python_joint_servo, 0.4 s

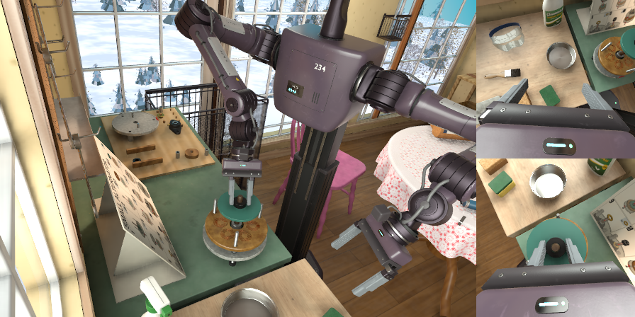R joints 112 15 -127 114 -33 -14 -44, 452 49 184, 33 37 -87, 74 -68 -1, 39. L joints 119 93 -119 106 -59 13 67, 492 394 259, 44 -36 -83, -64 -77 0, 110. Torso joints 859. Base. Camera 1032 481 836, -64 -51 -57, -67 73 11
right.servo_j([1.963, 0.269, -2.219, 1.996, -0.576, -0.236, -0.765])
right.gripper.move(0.039)
left.servo_j([2.084, 1.620, -2.073, 1.857, -1.036, 0.225, 1.177])
left.gripper.move(0.110)
torso.move(0.859)
base.move(0.000, 0.000, 0.000)

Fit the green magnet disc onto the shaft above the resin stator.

right.servo_j([1.794, 0.262, -2.244, 1.918, -0.524, -0.335, -0.877])
right.gripper.move(0.000)
left.servo_j([2.086, 1.622, -2.071, 1.858, -1.039, 0.225, 1.177])
